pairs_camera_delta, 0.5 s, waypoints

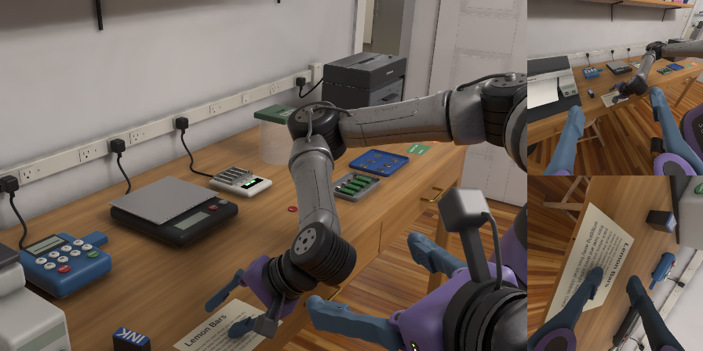R -58 220 865, -67 53 52, -65 -76 -5, 39. L 96 92 483, -42 -8 90, 83 -43 35, 100. Camera 1341, 1 -92 -40

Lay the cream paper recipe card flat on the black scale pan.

R: position x=+35 y=+1 z=-27 rotation rx=-0.6 ry=+0.0 rz=-0.3 grip=+1 | L: position x=+0 y=+0 z=+0
